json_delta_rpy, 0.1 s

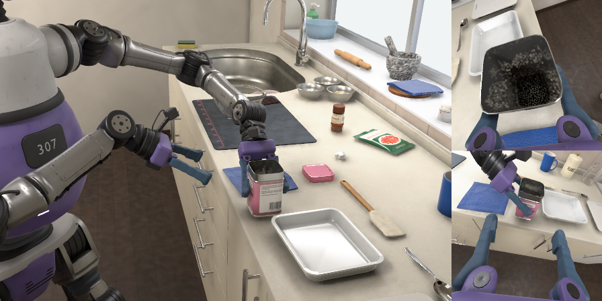R 491 162 988, 62 62 -49, 71 -71 0, 100. L 604 268 917, 56 -55 -61, -70 -71 0, 81. Camera 1086 -673 1501, -49 77 -42, 84 54 1

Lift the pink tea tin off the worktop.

{"left": {"position": {"x": -1.4, "y": -1.4, "z": -3.2}, "grip": 0.72}}
